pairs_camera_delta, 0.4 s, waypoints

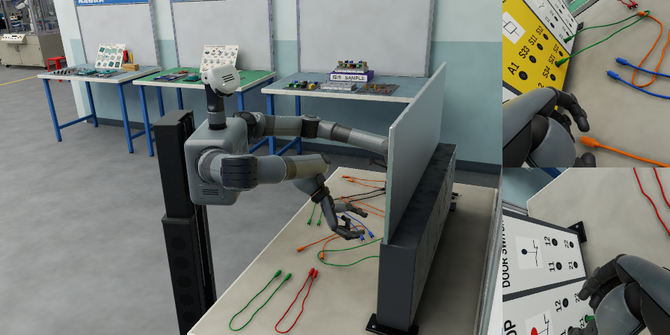R 334 170 1402, 97 21 -7, -22 96 -15, 36, tips 17 20 123, 26 73 125, 6 73 125, -13 40 67. L 546 153 1798, 5 92 39, 8 -40 91, 14, tips 17 -25 108, 26 -68 109, 6 -44 75, -13 -40 66. Base. Camera 921, -6 -92 -39

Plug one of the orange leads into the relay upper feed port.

R: position x=-1 y=-1 z=+0 rotation rx=+0.0 ry=+0.0 rz=-0.1 grip=+1 thumb thumb_x=+0 thumb_y=+0 thumb_z=+0 index index_x=+0 index_y=+0 index_z=+0 middle middle_x=+0 middle_y=+1 middle_z=+0 ring ring_x=+0 ring_y=+0 ring_z=+0 | L: position x=+8 y=+15 z=-2 rotation rx=+0.1 ry=+0.7 rz=-0.4 grip=+1 thumb thumb_x=+0 thumb_y=+1 thumb_z=+0 index index_x=+0 index_y=+1 index_z=+0 middle middle_x=+0 middle_y=+0 middle_z=-1 ring ring_x=+0 ring_y=+0 ring_z=+0 | base forward=+0 left=+0 turn_left=+0.0
